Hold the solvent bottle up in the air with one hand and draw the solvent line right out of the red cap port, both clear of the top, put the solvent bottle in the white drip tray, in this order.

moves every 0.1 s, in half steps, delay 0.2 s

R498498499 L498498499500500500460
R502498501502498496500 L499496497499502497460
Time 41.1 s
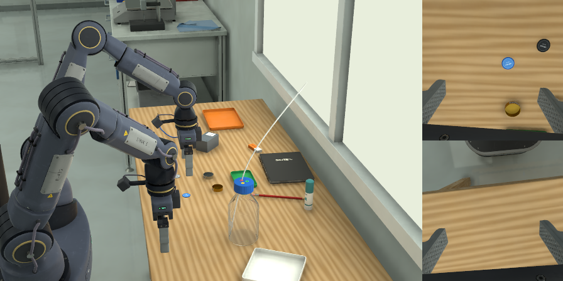C525 R470707560500600500486500599110e434600509 L481707657500600500486500599110e416605653

R507498505503496493500 L500492491499504493460
R515498511506492485500 L499482482499506488500
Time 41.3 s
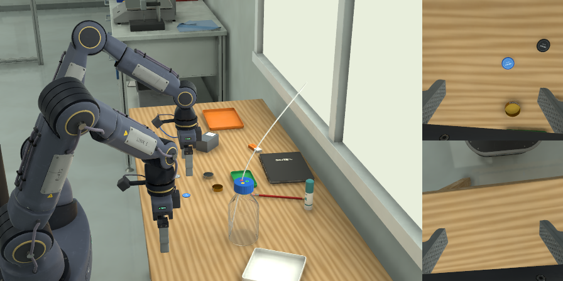C525 R470707560500600500486500599110e434600509 L481707657500600500486500599110e416605653

R525498518512488479500 L499472473497510481460
R530498522514484473500 L501464468497514477460
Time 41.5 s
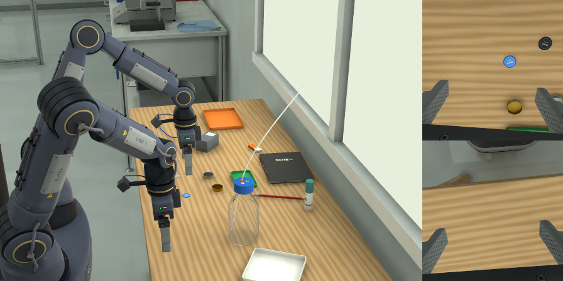C525 R471707561503600502484499599110e433600509 L481706656503600499487501599096e415605653

R533496524515484472500 L502462466496516474470
R533494525516484470500 L502462466497516472500
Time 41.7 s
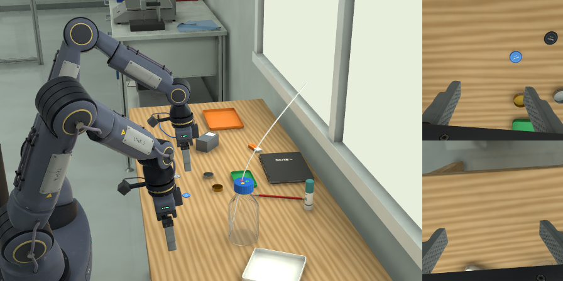C525 R474707563511599507479496598110e432600508 L481703653510599498492503600068e410603652

R534494526516482470500 L500462465495516472500
R533494525516482470500 L499460462494516473500
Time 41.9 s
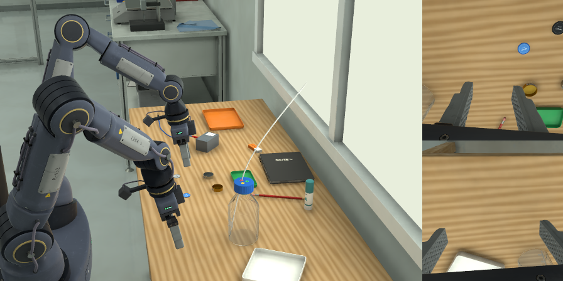C525 R478706565521597513473493596110e431599508 L482699649519598496498505600045e405601652

R533494525516484470500 L502460461494516473500
R531494525516484470500 L501460463497516472500
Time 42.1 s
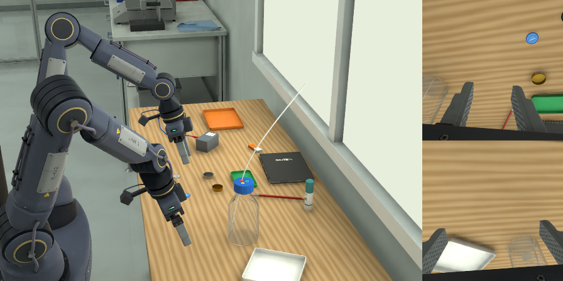C525 R482706568530593519466491594110e430599508 L482695646529596493504506600045e399599652

R533492525516484470500 L500460465497516472500
R522498519512484477500e494494534 L500464470497514477500
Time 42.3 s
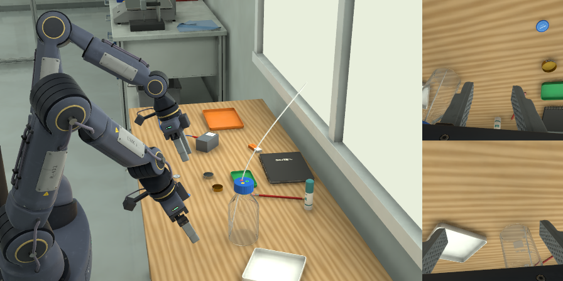C525 R485705571539588527460490591110e430599509 L482691642537592489511507599045e394598651

R511500514507488484500e518508493 L500474476497510483500
R514496508506492485500e537520455 L499480482497508488500
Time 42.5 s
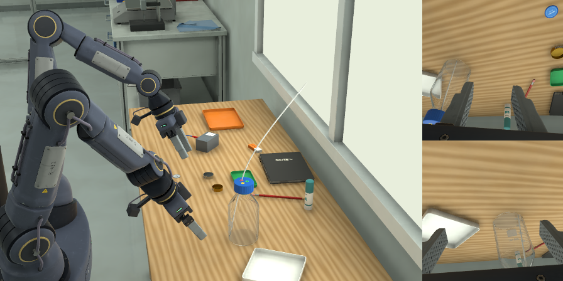C525 R489705573546582534453490588110e429598513 L482687638545588486517507598045e389597651

R519490511509494484500e538522453 L499482482497508488500
R517490512509494484500 L499480482499508488500
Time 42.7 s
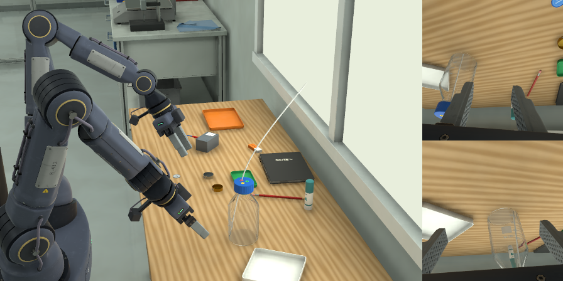C525 R490705575548579537449491586110e430598514 L482685636549585484520507598045e385597650

R519490517509490480500 L498474475497510483500
R525490522513486475500 L499464467495514476500
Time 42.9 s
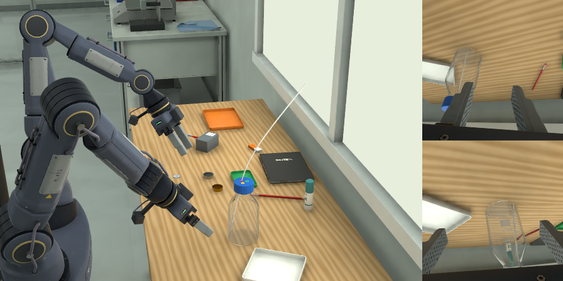C525 R492705576552575541447491584110e434601509 L483683634553583482524507597045e383597650

R528490526515482472500 L499460462496516474500
R530488526516482468500e570570437 L499458462497516472500
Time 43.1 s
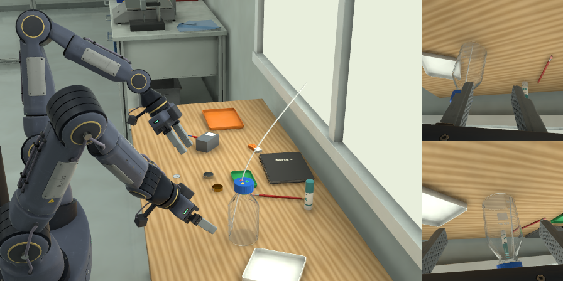C525 R494704578555570545443492582110e438603505 L483680632557579478528506596045e381597649

R527488527516482470500e571586433 L497460462496516474500
R525490527517484472500e576618413 L498462466495514476500
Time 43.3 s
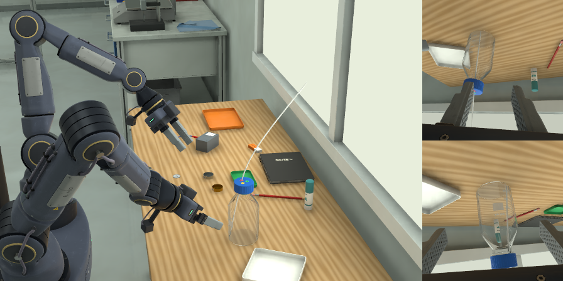C525 R497703580559562552437494578110e444609500 L483676628563573474534504594045e377597649

R522490520513486475500e564626415 L499468473496512481500
R516492509510492483500e542610431 L497480481498508486500
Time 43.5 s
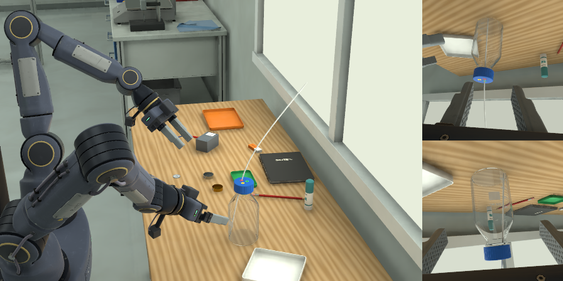C525 R500702583561553559432497573110e452617493 L483672624568567469539502592045e374597648

R507494503505496489500e521568461 L497488492
R501498503 L496494498
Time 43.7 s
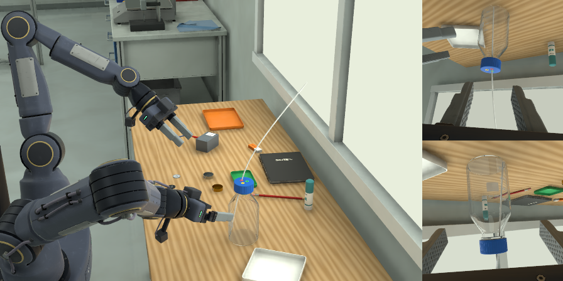C525 R503702585562545564429499570110e459630484 L483669622571562466543501590045e372597648

hold
hold
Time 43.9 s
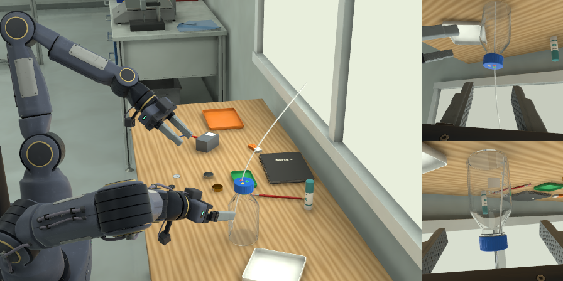C525 R503701585563542565428500570110e461638479 L483668621572560465543500590045e371597648

R498498499
hold
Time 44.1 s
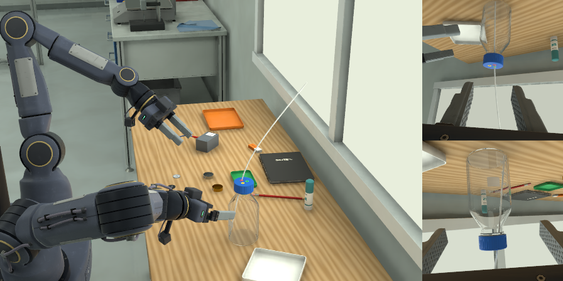C525 R503701585563542565428500570110e461638479 L483668621572560465544500590045e371597648

hold
L496498498
hold
L496498498
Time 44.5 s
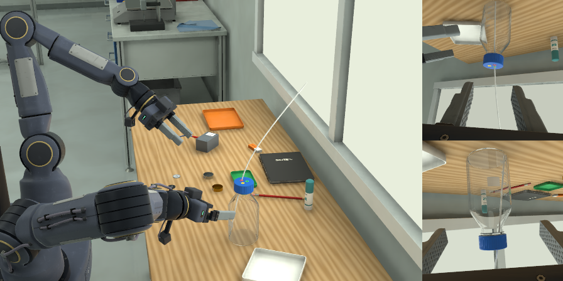C525 R503701585563542565428500570110e461638479 L483668621572560465544500590045e371597648

hold
hold
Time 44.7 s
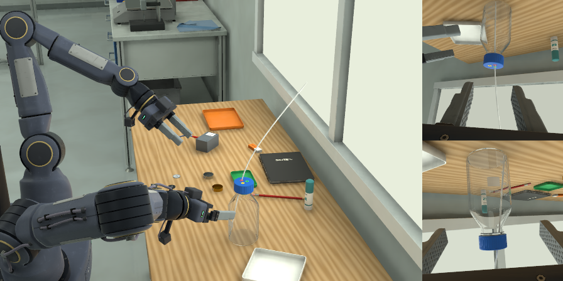C525 R503701585563542565428500570110e461638479 L483668621572560465543500590045e371597648

R506506507e512524499 L507496494498502495495
R515514515e524544500 L517492492494502489500
R524522524e532558506 L529490489492500483500
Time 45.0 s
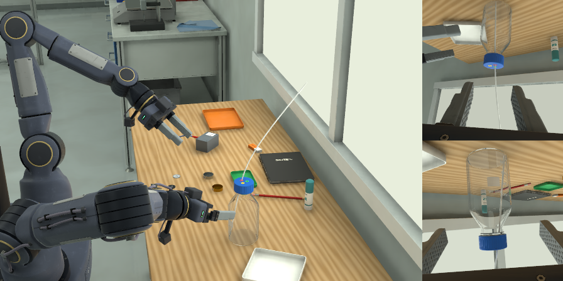C525 R503701585563542565428500570110e461638479 L482668621572560465543500590045e371597648

R529526528e535562511 L533488489490500478500
R532530532e536570514 L537490486490500478500
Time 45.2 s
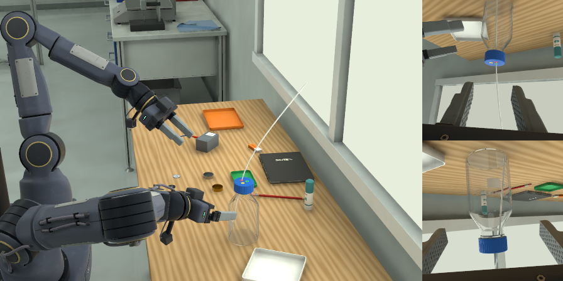C525 R505703587563543565428500570110e463642479 L484668620573557463544500590045e372597648

R533530534e534574517 L539486487489500475500
R538532539e533582524 L541484486487500475500
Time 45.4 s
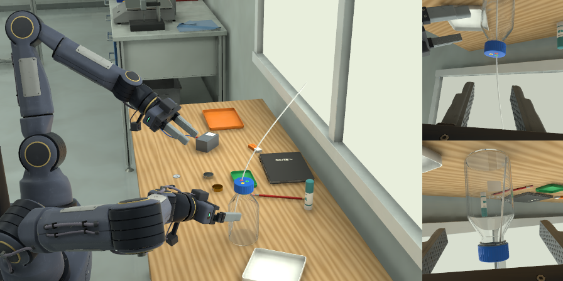C525 R508706590563543565428500570110e467649480 L488667619577550461544500590040e376597649

R539534539 L545482487487500470500
R539530539 L552480486484500467500
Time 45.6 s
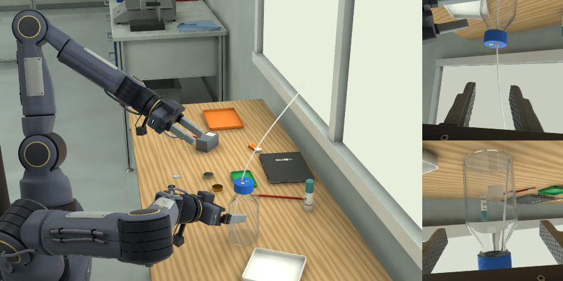C525 R513710595563543565428500570110e472661483 L493665617582540459545500590040e383597649

R538528539 L556478483483498464500
R536524538 L557478484483498464500
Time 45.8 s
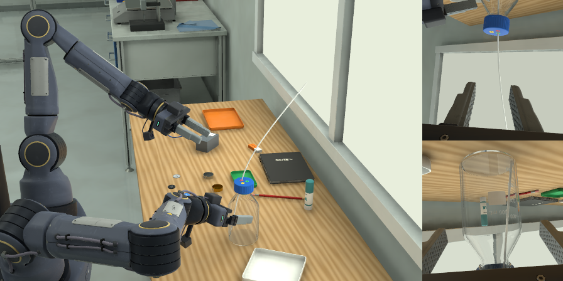C525 R516713598563543565428500570110e474664485 L497664615584533457545500589040e386597649

R529520533 L548480486485498469500
R521514522 L533486490490500478500
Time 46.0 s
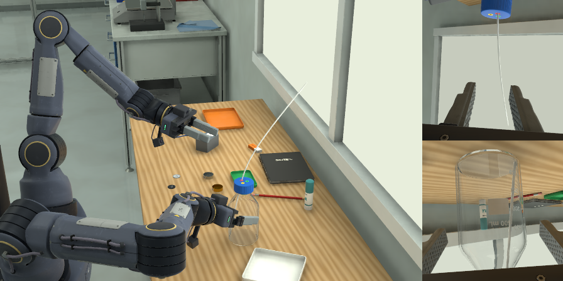C525 R521716603563543565428500570110e477668491 L505662613588516456544500590040e399598649

R510508511 L518490493493500486500
R503500503
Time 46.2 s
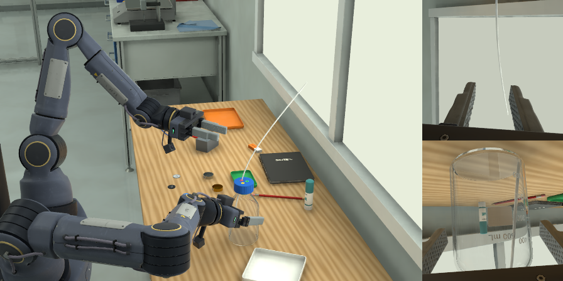C525 R524718606563543565428500569110e478669493 L509661612590507456544500590040e403599649

L499498497499500497500
hold
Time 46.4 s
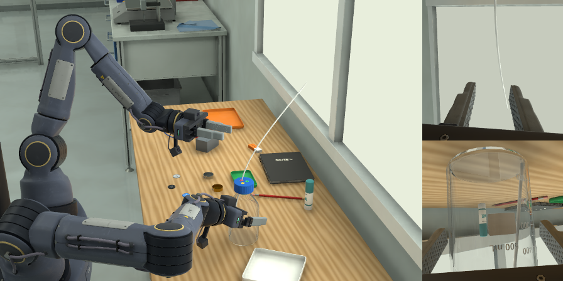C525 R526719607563543565428500570110e478671495 L511659612590501456544500590040e407600648

R497498501500500500460
R497498501500500500460
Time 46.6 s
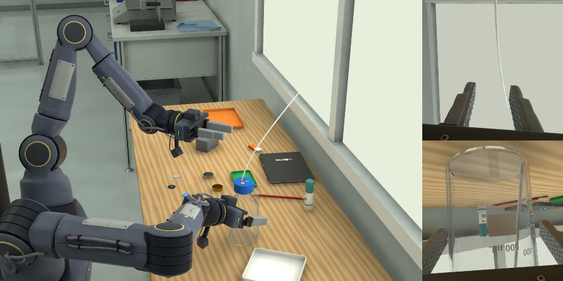C525 R526719607563542565428500570110e478671495 L511659612590500456544500590040e408600648

R498498499500500500460
hold
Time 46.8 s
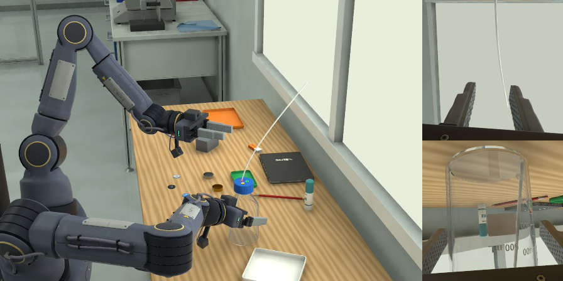C525 R526719607563543565428500569110e478671495 L511659612590500456544500590040e408600648

R498498499500500500460
R498498499500500500460
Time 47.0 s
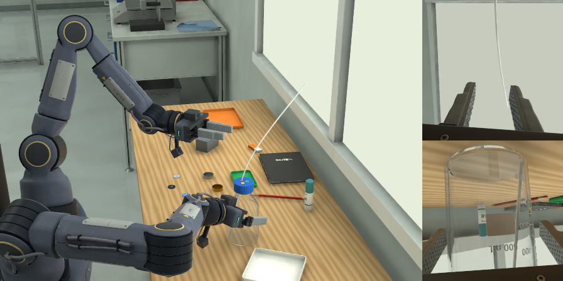C525 R526719607563543565428500569106e478671495 L511659612590500456544500590040e408600648

R498498499500500500490
R498498499500500500490
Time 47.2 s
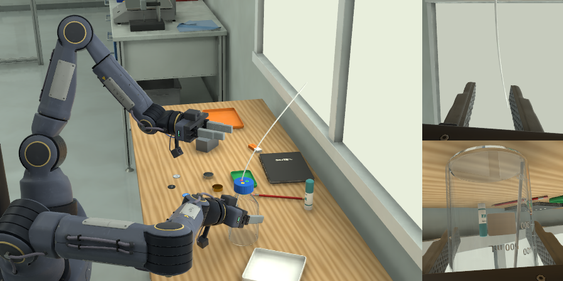C525 R526719607563543565428500570084e478671495 L511659612590500456544500590040e408600648

R498498499500500500490
hold
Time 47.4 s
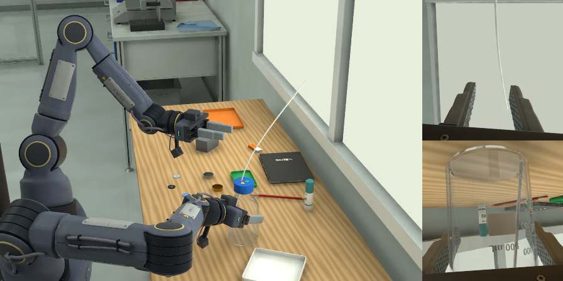C525 R526719607563543565428500570084e478671495 L511659612590500456544500590040e408600648

hold
hold
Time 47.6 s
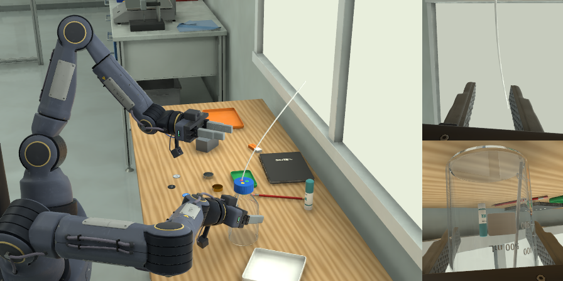C525 R526719607563543565428500570084e478670495 L511659612590500456544500590040e408600648

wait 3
R496498498
R496496498
hold
hold
R497486501
R497472501
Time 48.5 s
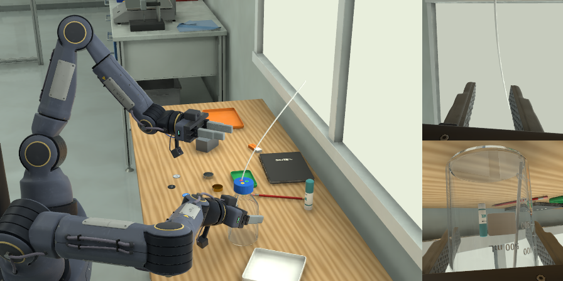C525 R526719607563543565428500570084e478670495 L511659612590500456544500590040e408600648

R496450498
R496434498
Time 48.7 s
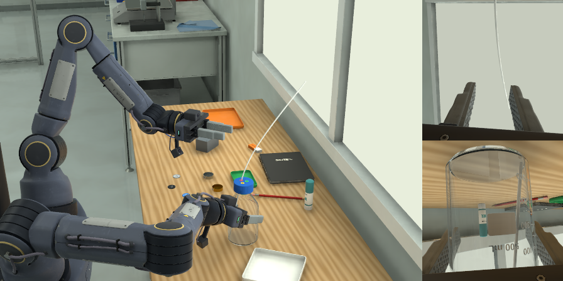C525 R526719607563543565428500570084e478670495 L511659612590500456544500590040e408600648

R498418499e486422502
R497418501e482420505
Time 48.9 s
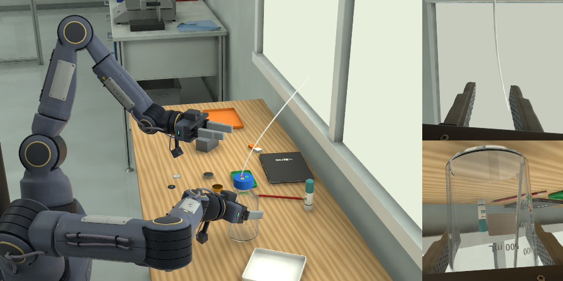C525 R525714607563543565428500570084e478666495 L511659612590500456544500590040e408600648

R498432499e483436503
R498456499e488460503
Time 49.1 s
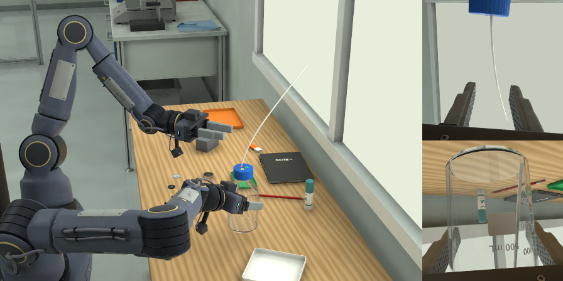C525 R525704607563543565428500570084e476654495 L511659612590500456544500590040e408600648

R498478499e494482499
R498490499e497494501
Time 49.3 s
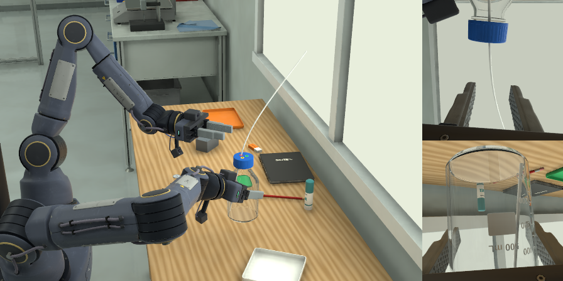C525 R525699607563543565428500570084e475651495 L511659612590500456544500590040e408600648

hold
hold
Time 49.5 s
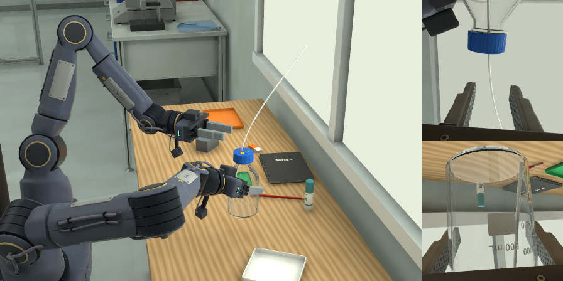C525 R525697607563543565428500570084e474648496 L511660612590500456544500590040e408600648

hold
hold
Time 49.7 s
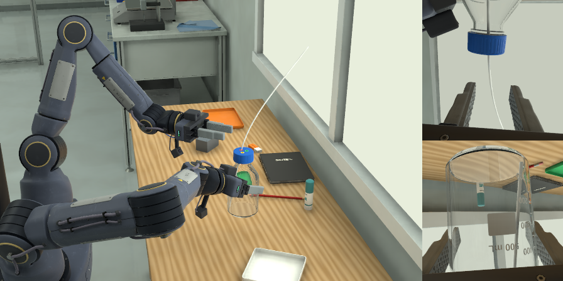C525 R525697607563543565428500570084e474648496 L511659612590500456544500590040e408600648

hold
hold
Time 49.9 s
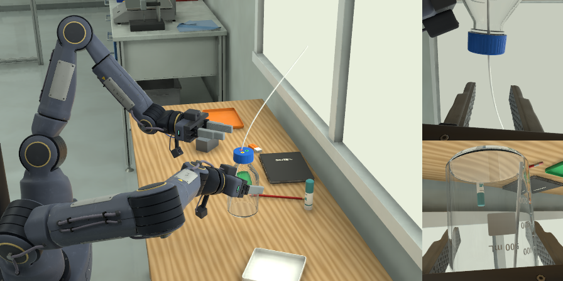C525 R525696607563543565428500570084e474648496 L511659612590500456544500590040e408600648

L504498495
L516498489
L532498481
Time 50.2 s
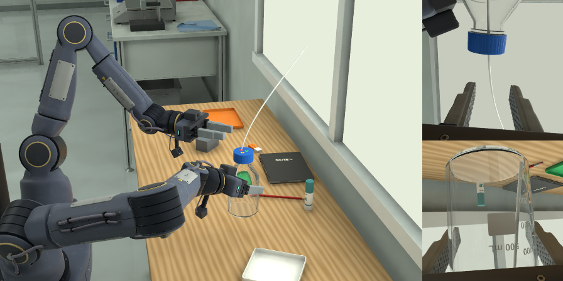C525 R525696607563543565428500570084e474648496 L511659612590500456544500590040e408600648

L545498476
L550498472
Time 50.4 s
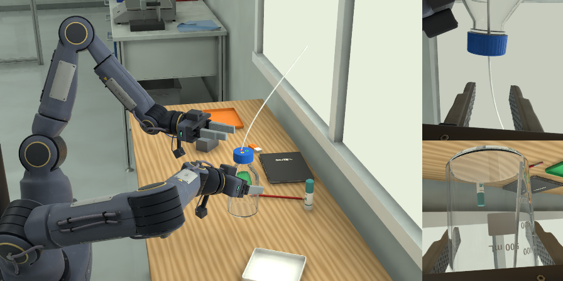C525 R525696607563543565428500570084e474648496 L514659610590500456544500590040e409601648

L547498473e542508475
L536498479e534506473
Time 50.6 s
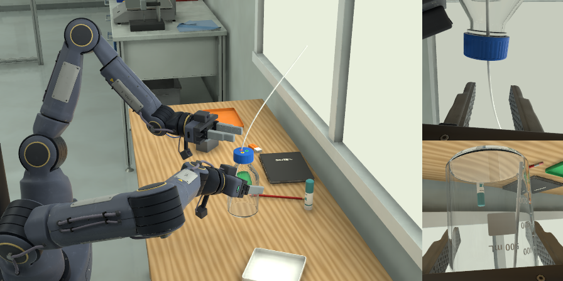C525 R525697607563543565428500570084e474648496 L521659607590500456544500590040e415602646

L524498486e523504477
L509498495
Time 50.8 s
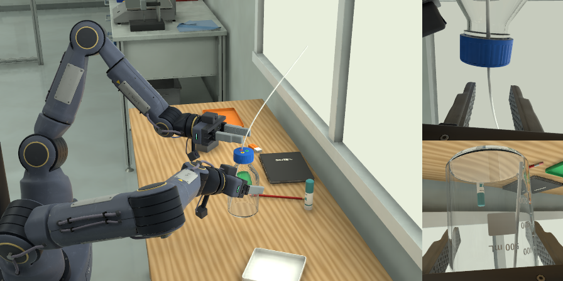C525 R525696607563543565428500570084e474648496 L524659605590500456544500590040e417603644

L501498498
hold
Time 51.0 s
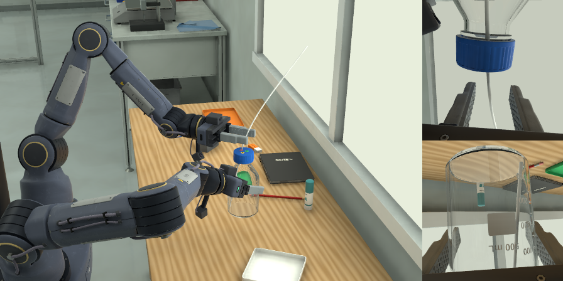C525 R525697607563543565428500570084e474648496 L527659604590500456544500590040e420603642

L498498499500500500460
hold
hold
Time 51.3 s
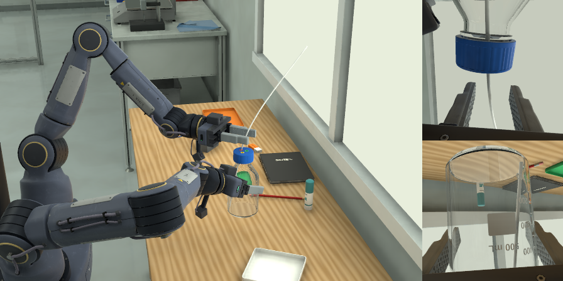C525 R525696607563543565428500570084e474648496 L527659604590500456544500590040e420603642

hold
hold
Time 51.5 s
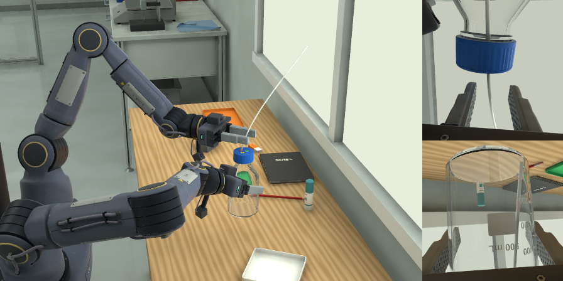C525 R525696607563543565428500570084e474648496 L527659604590500456544500590023e420603642

hold
hold
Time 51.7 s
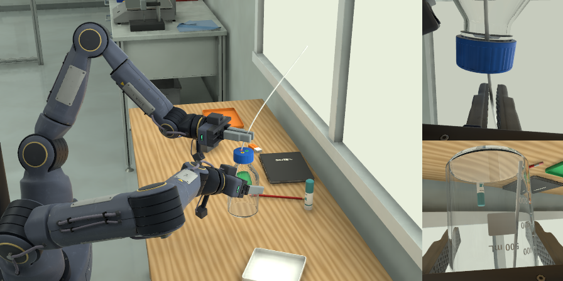C525 R525697607563543565428500570084e474648496 L527659603590500456544500590003e420603642

hold
R498498499503500499500
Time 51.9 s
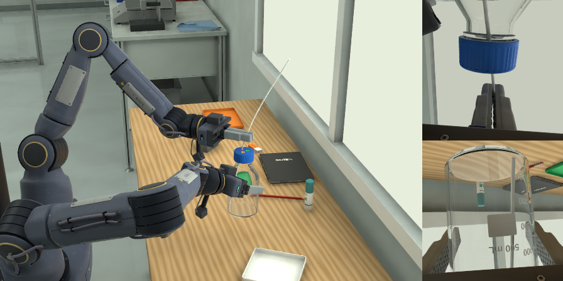C525 R525697607563543565428500570084e474648496 L527659603590500456544500590002e420603642

hold
hold
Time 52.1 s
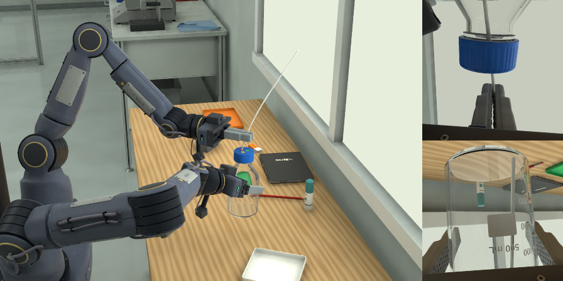C525 R525696607563543565428500570084e474648496 L527659604590500456544500590002e420603642

hold
hold
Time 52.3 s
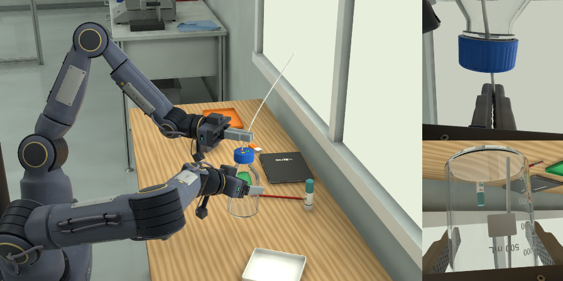C525 R525697607563542565428500570084e474649495 L527659604590500456544500590002e420603642

L496488500
L495476502
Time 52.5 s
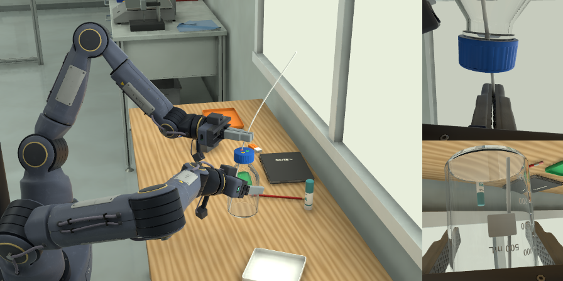C525 R525697607563542565428500570084e474649495 L527659604590500456544500590002e420603642

L493456501
L491442500
